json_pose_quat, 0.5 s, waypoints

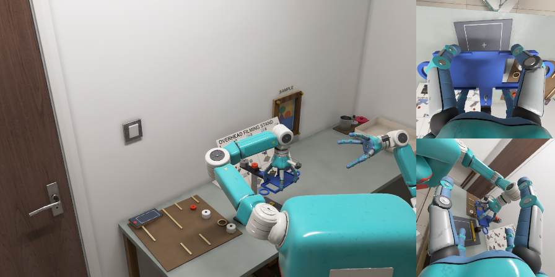R 391 -106 405, -28 96 -7, 96 28 1, 126, tips 0 -73 123, 72 0 123, 0 72 123, -72 0 123. L 444 152 241, -1 -1 -100, -100 8 1, 108, tips 0 62 124, 61 0 124, 0 -60 124, -59 0 124. Base. Camera -1064 450 1253, 88 0 -47, -1 -100 -3
{"right": {"position": [0.391, -0.106, 0.405], "rotation": [0.545, -0.435, -0.587, -0.411], "gripper": 0.126, "thumb": [0.000, -0.073, 0.123], "index": [0.072, 0.000, 0.123], "middle": [0.000, 0.072, 0.123], "ring": [-0.072, 0.000, 0.123]}, "left": {"position": [0.444, 0.152, 0.241], "rotation": [0.008, 0.679, -0.734, -0.001], "gripper": 0.108, "thumb": [0.000, 0.062, 0.124], "index": [0.061, 0.000, 0.124], "middle": [0.000, -0.060, 0.124], "ring": [-0.059, 0.000, 0.124]}, "base": [0.000, 0.000, 0.000]}

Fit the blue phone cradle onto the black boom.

{"right": {"rotation": [0.544, -0.435, -0.588, -0.411]}, "left": {"position": [0.444, 0.152, 0.239], "rotation": [0.010, 0.682, -0.731, 0.001], "gripper": 0.094, "thumb": [0.000, 0.051, 0.125], "index": [0.044, 0.001, 0.124], "middle": [-0.001, -0.043, 0.124], "ring": [-0.042, 0.001, 0.123]}}
